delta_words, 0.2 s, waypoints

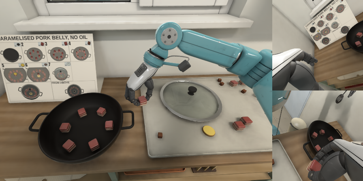R 20 319 310, 13 99 4, -93 14 -35, 24, tips 15 27 124, 22 65 126, 4 66 125. L -414 173 15, -1 100 0, 43 0 -90, 96, tips 15 12 123, 21 -106 124, 4 -106 125. Base. Head -26 42. Camera 437, 0 66 75, 100 0 0

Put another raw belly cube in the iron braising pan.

R left 106 down 8 near 4 tipaway 1 ccw 5 close 14t501512497i499491498m500496499 L right 0 tipaway 0 B500500500 E501500
